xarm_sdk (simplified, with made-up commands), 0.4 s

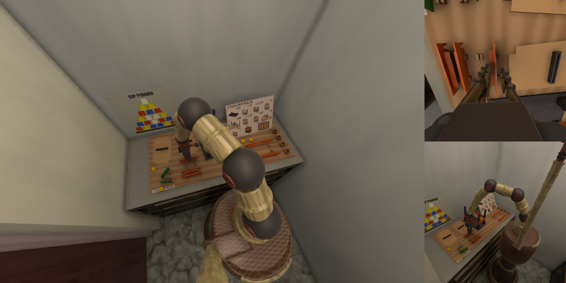R 546 226 66, 0 0 -100, 100 0 0, 20. Base. Camera 46 177 1053, 51 -14 -85, -26 -96 0
arm.set_servo_cartesian([545.7, 225.9, 65.6, -179.9, -0.3, 89.9])
arm.set_gripper_position(129)
base.move(0.0, 0.0, 0.0)

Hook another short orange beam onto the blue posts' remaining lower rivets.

arm.set_servo_cartesian([545.5, 226.2, 56.1, -180.3, -0.1, 89.9])
arm.set_gripper_position(0)
